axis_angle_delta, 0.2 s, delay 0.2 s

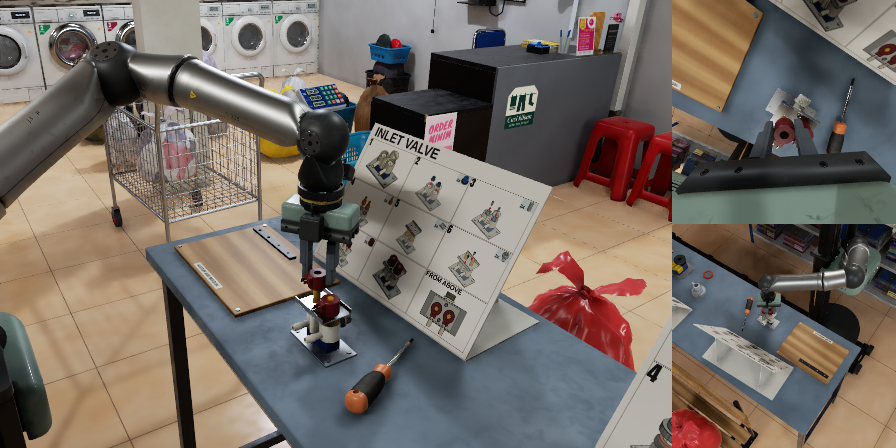R -141 -515 112, 0 1 -100, -81 -59 -1, 29. Base. Camera -825 -73 582, 74 -51 -43, -56 -83 3

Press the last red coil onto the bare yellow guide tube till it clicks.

position: 0.0 0.0 -2.1; gripper: 0.1
base: 0.0 0.0 0.0
